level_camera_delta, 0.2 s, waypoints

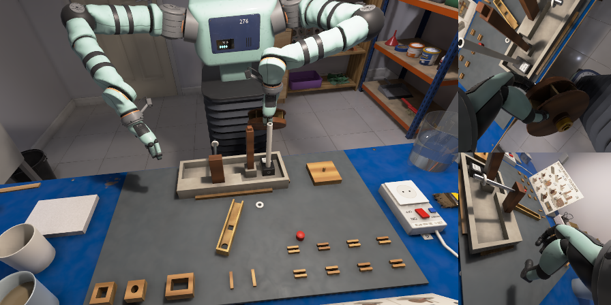R -268 500 578, 0 100 0, 63 0 -78, 21, tips 13 16 91, 14 62 91, 5 37 62. L 100 486 748, 7 78 63, 7 -63 77, 45, tips 12 -12 104, 19 -69 105, 4 -70 105. Base. Camera 650, -5 66 75, 100 7 0

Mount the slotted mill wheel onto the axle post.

R500500500500500500501t500500500m500500500 L453492504479495502485t504468490i498524495m500513497 B500500500
